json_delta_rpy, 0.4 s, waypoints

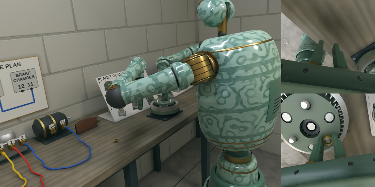R 517 -148 107, 0 -1 -100, 96 -29 0, 22. L 430 180 157, 1 -1 -100, 57 -82 1, 22. Base. Camera -350 1011 557, 65 -70 -28, -75 -66 -9

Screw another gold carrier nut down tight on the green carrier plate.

{"right": {"position": {"x": -0.3, "y": -0.6, "z": -0.6}, "rotation": {"roll": 0.4, "pitch": -0.4, "yaw": -48.2}, "grip": 0.00}, "left": {"position": {"x": -0.2, "y": -0.4, "z": 0.1}}, "base": {"forward": 0.0, "left": -0.1, "turn_left": 0.0}}
